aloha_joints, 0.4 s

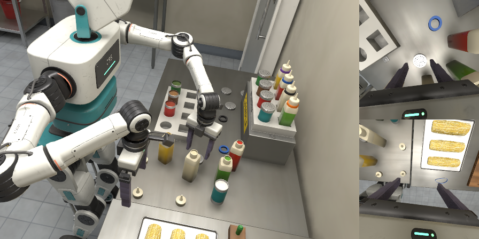R joints 108 76 -90 120 -77 103 -135, 360 -345 1057, 0 0 -100, 0 -100 0, 128. L joints 91 3 -104 65 -83 78 -48, 516 -8 895, -1 0 -100, 94 -33 -1, 75. Torso joints 391. Base. Camera 526 -849 1780, -9 75 -66, 97 21 11
[1.587, 0.058, -1.816, 1.142, -1.444, 1.364, -0.838, 0.59, 1.877, 1.324, -1.562, 2.086, -1.352, 1.799, -2.354, 1.00, 0.391, 0.000, 0.000, 0.000]

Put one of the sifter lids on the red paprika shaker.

[1.572, 0.054, -1.824, 1.137, -1.460, 1.340, -0.837, 0.59, 1.877, 1.326, -1.562, 2.086, -1.351, 1.798, -2.356, 1.00, 0.391, 0.000, 0.000, 0.000]
